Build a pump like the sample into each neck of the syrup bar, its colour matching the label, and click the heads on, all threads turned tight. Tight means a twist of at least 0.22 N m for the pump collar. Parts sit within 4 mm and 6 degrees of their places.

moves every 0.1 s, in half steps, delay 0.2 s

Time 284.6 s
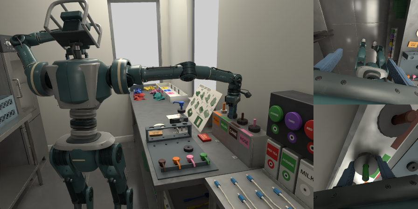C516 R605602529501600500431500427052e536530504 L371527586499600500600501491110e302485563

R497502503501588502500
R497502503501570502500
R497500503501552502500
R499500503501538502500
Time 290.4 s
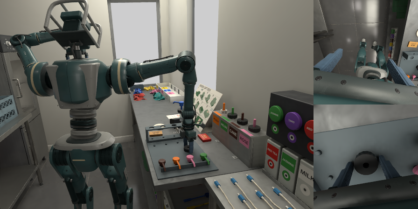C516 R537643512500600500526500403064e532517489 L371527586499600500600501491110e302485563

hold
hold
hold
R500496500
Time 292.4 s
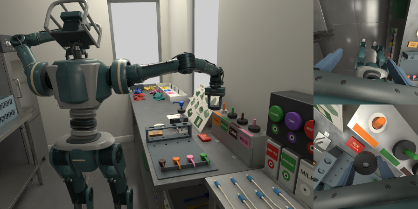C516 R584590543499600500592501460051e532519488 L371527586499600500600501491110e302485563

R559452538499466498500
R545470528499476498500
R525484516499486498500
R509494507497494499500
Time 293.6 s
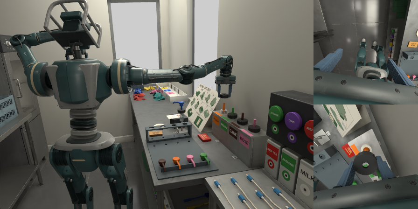C516 R601580553500600500600500491051e536536517 L371527586499600500600501491110e302485563

R502554499
R500552500
R500546500
R500538500
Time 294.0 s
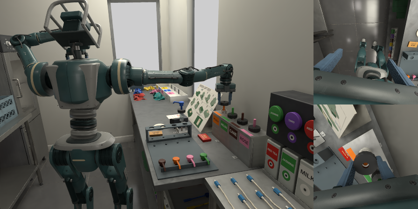C516 R601592553500600500600500491051e536539516 L371527586499600500600501491110e302485563

R500522500
hold
R500500500
hold
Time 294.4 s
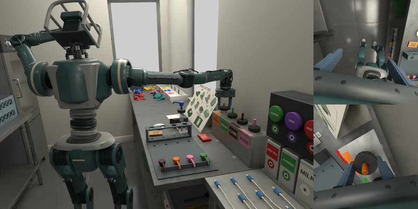C516 R601598553500600500600500491051e536541516 L371527586499600500600501491110e302485563

hold
R500502500
R500506500
R500510500
R502510499
hold
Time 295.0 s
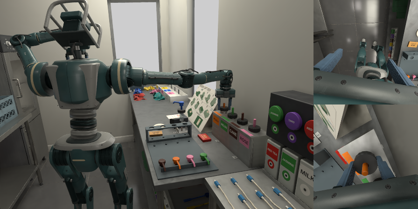C516 R601599553500600500600500491051e536541517 L371527586499600500600501491110e302485563

hold
hold
R502504499500530500500
R502504499500560500500
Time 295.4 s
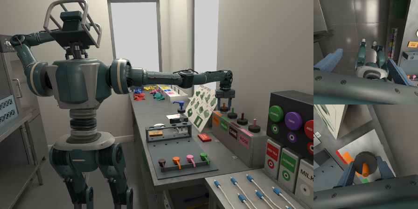C516 R601600553500600500600500491051e536542517 L371527586500600500600500491110e302485563

R501504497499572498500
R501504497499568498500
R501504497500542500500
hold
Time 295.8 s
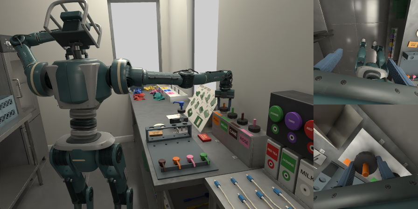C516 R601600553500600500587500451051e536542516 L371527586499600500600501491110e302485563

hold
R500500500
hold
hold
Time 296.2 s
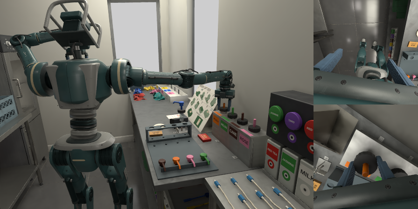C516 R601600553500600500581500441051e536541515 L371527586499600500600501491110e302485563

hold
R502500499500500500513
hold
hold
hold
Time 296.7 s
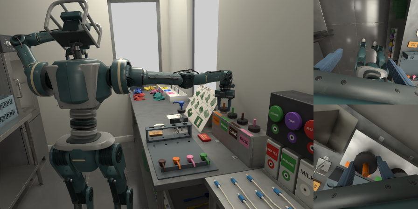C516 R601600553500600500581500441051e536541516 L371527586499600500600501491110e302485563

hold
hold
hold
R498500501
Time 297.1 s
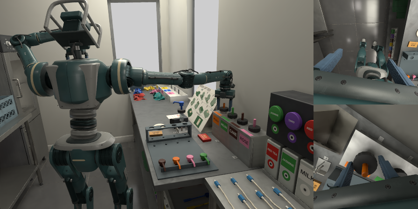C516 R601600553500600500581500441064e536541516 L371527586499600500600501491110e302485563

R498500501500498500500
R500502500500472500500
R501504497500436500500
R499504498500416500500
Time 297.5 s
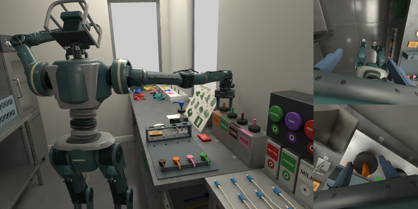C516 R601600553500600500583500444064e536541515 L371527586499600500600501491110e302485563

R498502501500412500500
R499500503500412500500
R501500502500414500500
R500500500500440500500
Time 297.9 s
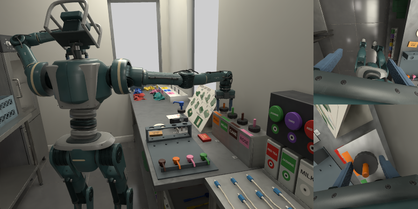C516 R601600553500600500600500503064e536542515 L371527586499600500600501491110e302485563

hold
R500498500500496500500
hold
hold
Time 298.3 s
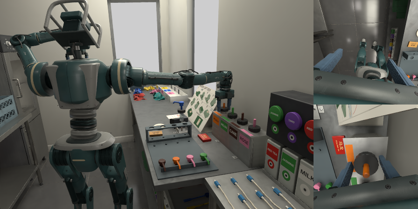C516 R601600553500600500593500537064e536542516 L371527586499600500600501491110e302485563

R500500500500502500485
hold
hold
hold
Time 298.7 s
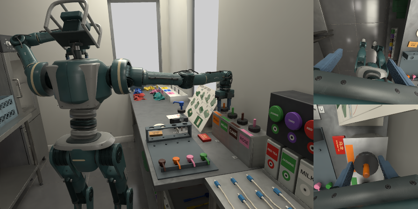C516 R601600553500600500593500537056e536542516 L371527586499600500600501491110e302485563

R500500500500502500500
R500500500500528500500
R499500498500564500500
R499500498500584500500
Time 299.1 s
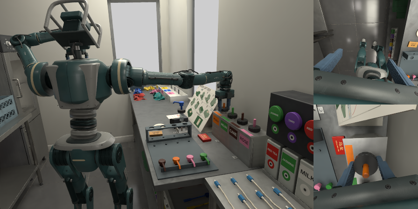C516 R601600554500600500594500533052e536542516 L371527586499600500600501491110e302485563

R499500498498588501500
R500500500498588501500
R500500500500584500500
R499500498500556500500
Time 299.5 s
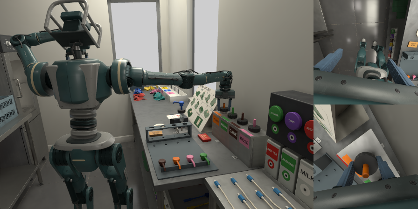C516 R601600554500600500596500473052e536542516 L371527586499600500600501491110e302485563

R499500498500522500500
hold
hold
R499500498500500500512
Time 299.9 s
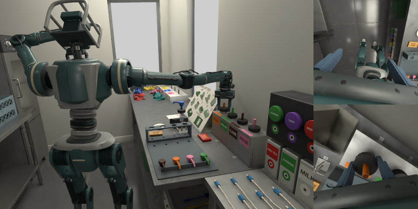C516 R601600554500600500581500442052e536542516 L371527586499600500600501491110e302485563

hold
hold
hold
R501500502500496500500
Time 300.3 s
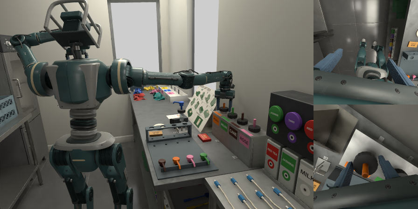C516 R601600553500600500581500442064e536542515 L371527586499600500600501491110e302485563

R501500502500470500500
R498502501500436500500
R498500501500416500500
R500500500500410500500
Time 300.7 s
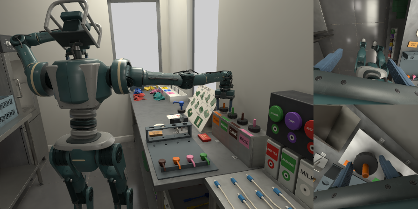C516 R601600553500600500590500456064e536542516 L371527586499600500600501491110e302485563

R500500500500412500500
R500500500500416500500
R500500500500442500500
R500500500
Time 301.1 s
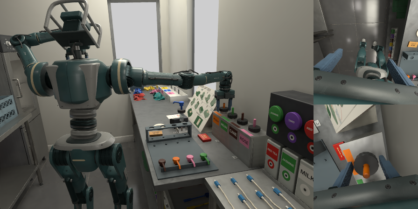C516 R601600553500600500598500520064e536542516 L371527586499600500600501491110e302485563

R500500500500496500500
hold
R500500500500500500485
hold
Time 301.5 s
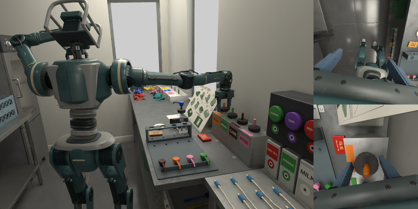C516 R601600553500600500593500538064e536542516 L371527586499600500600501491110e302485563

hold
R500500500
R498500501500502500500
R499500498500530500500
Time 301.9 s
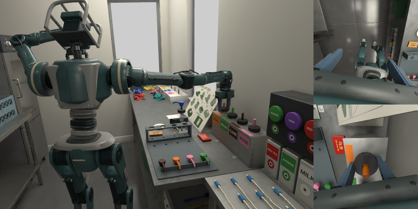C516 R601600554500600500593500538052e536542516 L371527586499600500600501491110e302485563

R499500498500566500497
R499500498500584500500e501494497
R498500501500588500500
R498500501500590500500
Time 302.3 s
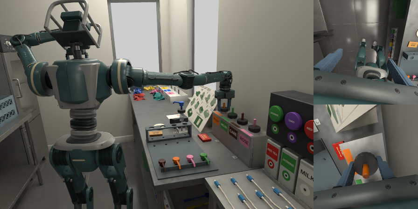C516 R601600554501600500600499507052e536542516 L371527586499600500600501491110e302485563

R497500499499586503500
R497500499498560501500
R497500499500526500500
hold
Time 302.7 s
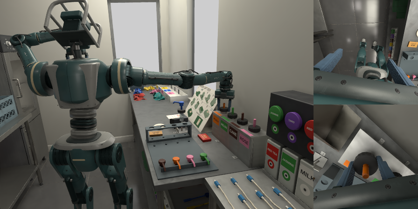C516 R601600554500600500585500447052e536542516 L371527586499600500600501491110e302484563

hold
R500500500500500500500
hold
hold
hold
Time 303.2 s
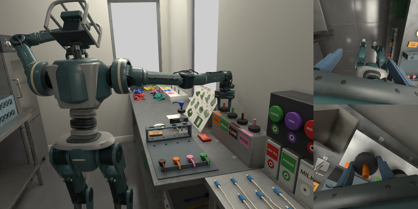C516 R601600554501600500582499443052e536542516 L371527586499600500600501491110e302484563

R500500500500500500512
hold
hold
hold
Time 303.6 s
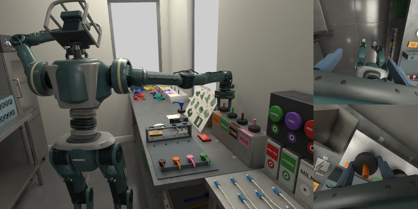C516 R601600553501600500582499443058e536542516 L371527586499600500600501491110e302484563

hold
R498500501501476502500
R498500501501440502500
R500500500500420500500
R499500498500414500500
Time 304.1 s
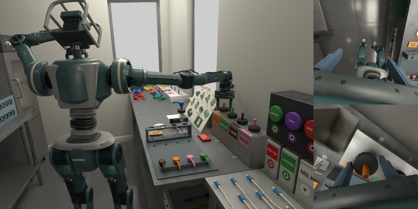C516 R601600554500600500586500449064e536542516 L371527586499600500600501491110e302484563

R500500500500412500500
R500500500502412499500
R500500500502436499500
R502500499499470498500
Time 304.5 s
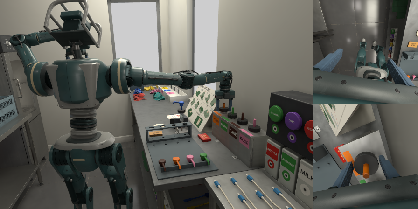C516 R601600553500600500600500510064e536542517 L371527586499600500600501491110e302484563

hold
hold
R500500500500502500485
hold
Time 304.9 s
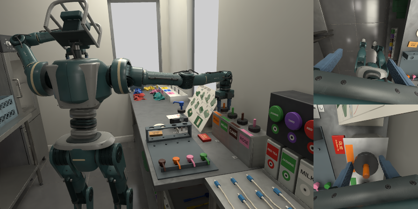C516 R601600554500600500592500539064e536542516 L371527586499600500600501491110e302484563

hold
hold
hold
R499500498500522500500
R499500498500560500500
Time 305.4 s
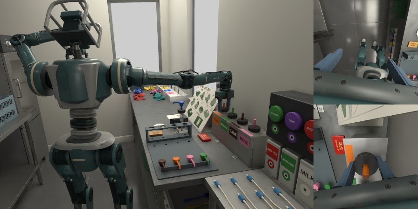C516 R601601554501600500592499538052e536542516 L371527586499600500600501491110e302484563

R499500498501582502500
R497500499500588500500
R497500499498588501500
R497500499499590503500
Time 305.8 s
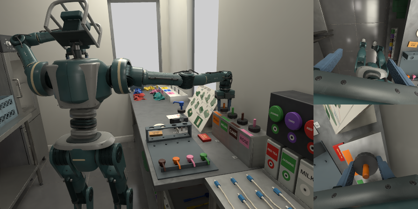C516 R601601554500600500600500502052e536542516 L371527586499600500600501491110e302484563

R497500499499566503500
R497500499501530502500
hold
hold
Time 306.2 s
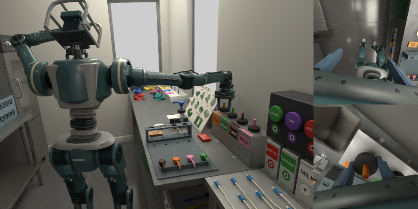C516 R601601554501600500583500445052e535543516 L371527586499600500600501491110e302484563

R500500500500500500500
hold
hold
hold
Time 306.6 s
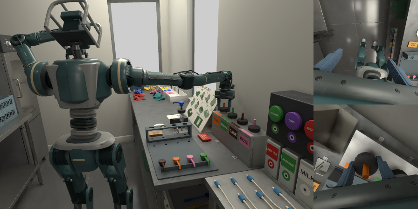C516 R601601554501600500581499442052e536543516 L371527586499600500600501491110e302484563

hold
R500500500500500500512
hold
hold
hold
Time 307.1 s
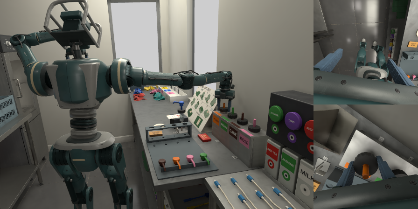C516 R601601554501600500581499442057e536543516 L371527586499600500600501491110e302484563

R498500501500482500500
R497500499501448502500
R499500498501422502500
R500500500500414500500
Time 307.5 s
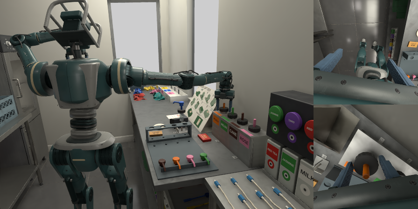C516 R601601554501600500587500451064e536543516 L371527586499600500600501491110e302484563

R500500500500412500500
R500500500502412499500
R500500500502430499500
R500500500500464500500
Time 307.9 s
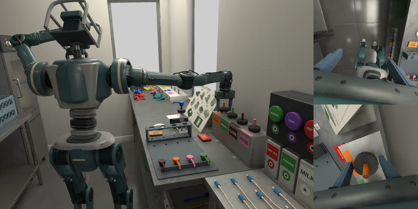C516 R601601553500600500599500514064e535543517 L371527586499600500600501491110e302484563

hold
hold
hold
R500500500500500500485
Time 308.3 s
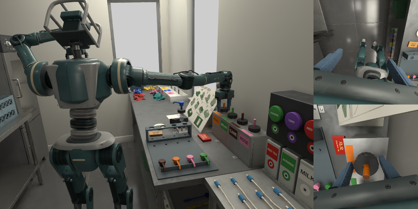C516 R601601554500600500593500537064e535543516 L371527586499600500600501491110e302484563

hold
hold
hold
hold
hold
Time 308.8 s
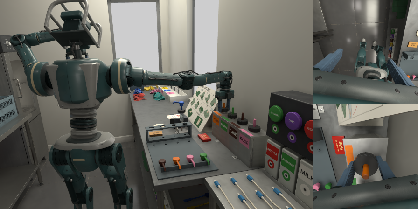C516 R601601554500600500593500538052e535543516 L371527586499600500600501491110e302484563

R499500498500518500500
R499500498500552500500
R499500498498578501500
R499500498498588501500
R497500499498590501500
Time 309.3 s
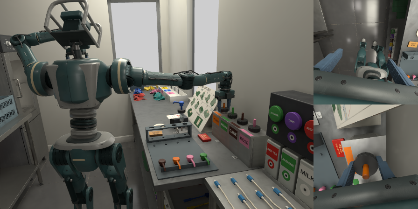C516 R601601554500600500598500521052e536543516 L371527586499600500600501491110e302484563

R497500499498590501500
R497500499498570501500
R497500499498534501500
hold
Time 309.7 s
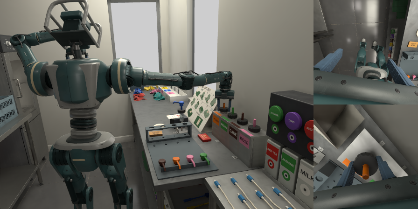C516 R601601554500600500589500455052e535543516 L371527586499600500600501491110e302484563

hold
R497500499500500500512
hold
hold
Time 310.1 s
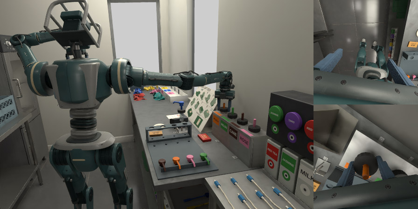C516 R601601554501600500581500442052e535544516 L371527586499600500600501491110e302484563

hold
R500500500498496501500
R500500500500466500500
R500500500501432502500
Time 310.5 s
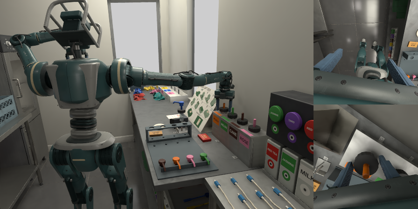C516 R601601554501600500581500442064e535543515 L371527586499600500600501491110e302484563

R500500500500416500500
R499500503500414500500
R502498499500412500500
R500500500502418499500
